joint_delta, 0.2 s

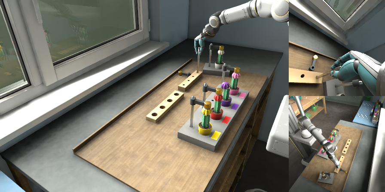R joints 33 45 13 69 -22 32 19, 616 -256 155, 0 0 -100, 86 -51 0, 3, tips 13 30 104, 20 45 105, 5 47 105. Torso joints 537. Base. Camera 149 877 615, 51 -69 -52, -82 -57 -5

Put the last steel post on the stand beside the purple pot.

R455427460543490536586497t500504499i500498499m500498499 B500500500
